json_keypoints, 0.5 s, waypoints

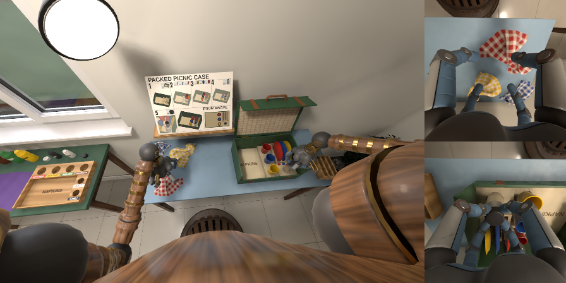R 406 -584 153, 0 0 -100, 72 69 0, 34, tips 0 -26 177, 26 0 177, 0 27 177, -28 0 177. L 431 225 179, 0 0 -100, -69 72 0, 99, tips 0 59 179, 60 0 178, 0 -60 178, -60 0 179. Base. Camera 103 -12 1008, 53 -7 -84, -13 -99 0
{"right": {"points": [405.9, -584.0, 273.3, 386.3, -602.9, 153.4, 425.3, -565.7, 153.3], "thumb": [0.0, -26.0, 177.3], "index": [25.8, -0.3, 177.2], "middle": [0.2, 27.5, 177.4], "ring": [-27.9, 0.1, 177.2]}, "left": {"points": [431.3, 224.9, 299.3, 390.1, 268.4, 179.4, 472.8, 182.4, 179.1], "thumb": [0.0, 59.3, 178.6], "index": [59.7, 0.3, 178.4], "middle": [0.3, -59.6, 178.4], "ring": [-59.8, -0.2, 178.7]}, "base": [0.0, 0.0, 0.000]}

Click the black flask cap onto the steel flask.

{"right": {"points": [406.5, -583.7, 264.5, 392.2, -597.4, 144.5, 420.3, -570.7, 144.4], "thumb": [-1.0, -0.2, 161.4], "index": [-10.3, 0.1, 153.2], "middle": [-0.4, -11.6, 152.3], "ring": [10.9, -0.8, 151.4]}, "left": {"points": [431.3, 225.0, 299.3, 389.9, 268.5, 179.4, 472.9, 182.3, 179.2], "thumb": [0.0, 58.7, 178.6], "index": [60.0, 0.3, 178.4], "middle": [0.3, -60.0, 178.4], "ring": [-60.1, -0.2, 178.7]}, "base": [0.0, 0.2, 0.000]}
